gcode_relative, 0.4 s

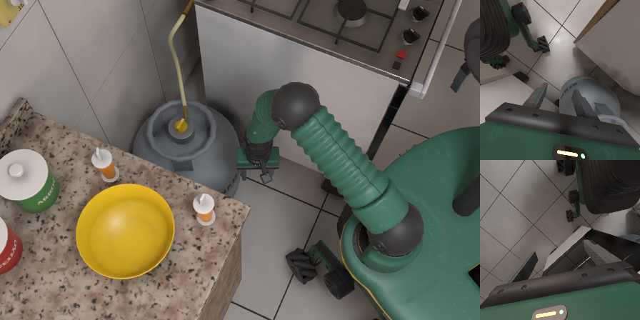R 303 -322 762, 0 0 -100, -2 100 0, 110. L 437 268 574, 0 0 -100, 53 85 0, 59. Base. Camera -57 632 2121, 33 -21 -92, -54 -84 -1

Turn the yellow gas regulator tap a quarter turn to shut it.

T2 G91 G1 X0.0 Y0.1 Z0.0
M100 (base) 67.3 37.4 -9.7
